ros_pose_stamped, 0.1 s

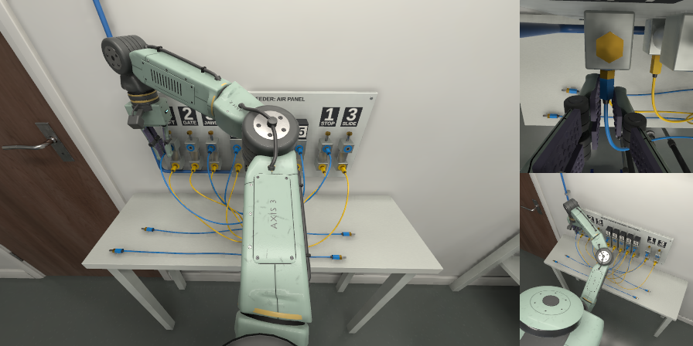R 738 280 253, 4 0 -100, 0 -100 0, 10. Base. Head 0 38. Camera 242 0 556, 79 0 -61, 0 -100 0
pose: {position: {x: 0.7379, y: 0.2803, z: 0.2525}, orientation: {x: 1.000, y: 0.002, z: 0.020, w: 0.001}}
gripper: {position: 0.0103}
base: {forward: 0.0000, left: 0.0000, turn_left: 0.000}
head: {pan: 0.000, tilt: 0.661}

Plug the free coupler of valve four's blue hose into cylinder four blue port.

pose: {position: {x: 0.7509, y: 0.2803, z: 0.2515}, orientation: {x: 0.999, y: 0.005, z: 0.034, w: 0.001}}
gripper: {position: 0.0001}
base: {forward: -0.0002, left: 0.0000, turn_left: 0.000}
